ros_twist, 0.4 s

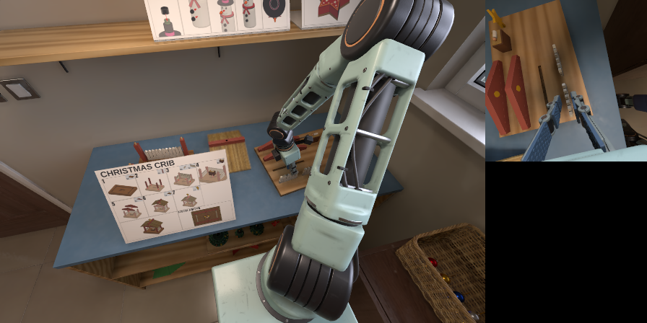R 422 -200 107, 4 -34 -94, -99 -12 0, 24. Base. Head -14 51. Camera -6 117 766, 61 -15 -78, -24 -97 0

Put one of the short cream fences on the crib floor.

twist: {linear: {x: 0.003, y: -0.021, z: -0.069}, angular: {x: 0.00, y: 0.00, z: 0.00}}
gripper: {position: 0.024}
cmd_vel: {linear: {x: 0.000, y: 0.000}, angular: {z: 0.000}}
head: {pan: 0.00, tilt: 0.00}
